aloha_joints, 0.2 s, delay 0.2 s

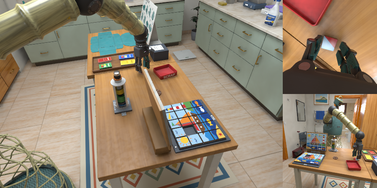R joints 108 12 28 64 -39 -53 -63, 945 -165 44, 0 0 -100, -100 4 0, 55. Torso joints 663. Base. Camera 238 -891 653, 53 57 -63, 70 -71 -6
[1.885, 0.202, 0.495, 1.121, -0.689, -0.933, -1.104, 0.49, 0.663, 0.000, 0.000, 0.000]

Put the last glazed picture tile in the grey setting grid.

[1.859, 0.206, 0.516, 1.095, -0.711, -0.941, -1.101, 0.49, 0.661, 0.000, 0.000, 0.000]
